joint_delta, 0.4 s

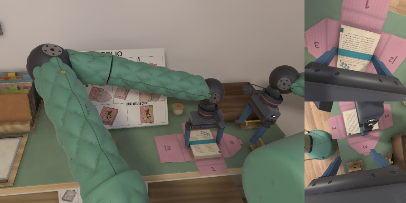R joints 105 37 -96 116 -70 69 -33, 642 17 102, -5 34 -94, 94 34 7, 90. L joints 117 45 -118 121 102 -74 90, 646 161 21, 0 1 -100, -33 94 1, 106. Torso joints 447. Camera -221 202 733, 83 14 -54, 19 -98 3

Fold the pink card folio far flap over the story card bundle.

L518502507498521486493500
